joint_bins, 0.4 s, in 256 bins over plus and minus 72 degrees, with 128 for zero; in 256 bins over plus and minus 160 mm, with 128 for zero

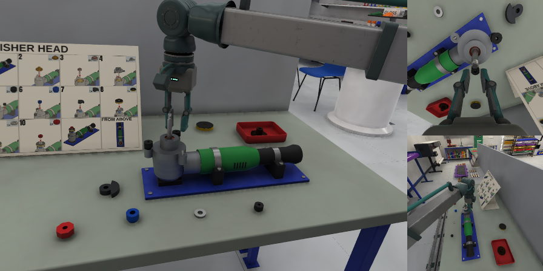R joints 41 92 228 228 0 -92 -103, 739 -602 137, 0 0 -100, 89 -46 0, 23. Torso joints 687. Base. Camera 846 -4 403, -25 -86 -44, -97 25 7

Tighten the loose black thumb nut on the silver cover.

128 127 128 128 128 129 106 40 128 128 128 128
